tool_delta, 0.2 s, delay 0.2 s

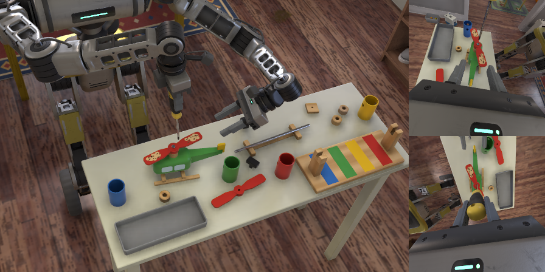R -9 987 861, 7 100 0, 40 -3 -91, 33. L 123 1115 893, -80 57 -20, -24 0 97, 49. Base. Camera 1308, 5 79 61, 100 -7 0

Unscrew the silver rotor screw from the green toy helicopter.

R499500495502492502490 L500500500 B500500500
